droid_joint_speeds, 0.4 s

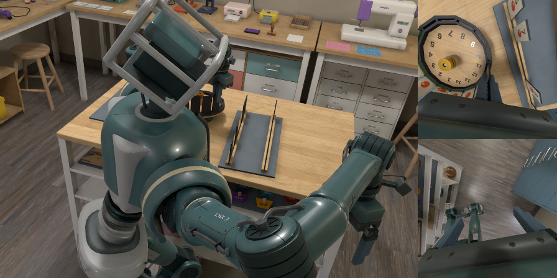R joints -7 120 25 116 -56 91 -145, 343 -337 254, 0 0 -100, 0 -100 0, 110. L joints 83 91 -75 105 -91 99 38, 357 501 127, 0 6 -100, 43 -90 -5, 3. Torso joints 314. Base. Camera -115 -772 835, 28 78 -55, 95 -29 7

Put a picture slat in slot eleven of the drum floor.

[0.00, 0.00, 0.00, 0.00, 0.00, 0.00, 0.00, 0.00, 0.00, 0.02, 0.00, 0.04, 0.00, 0.01, -0.07, 1.00, 0.000, 0.000, 0.000, 0.000]
